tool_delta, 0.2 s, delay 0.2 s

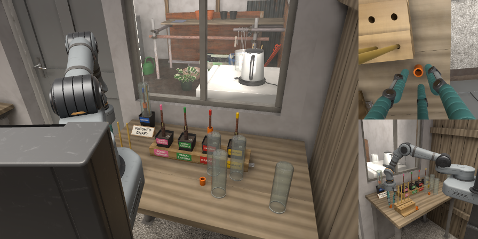R -357 665 971, 1 100 0, -95 1 -32, 41. Base. Camera 723, -3 48 87, 100 5 0

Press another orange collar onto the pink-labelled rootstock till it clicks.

R499498524500500500500 B500500500
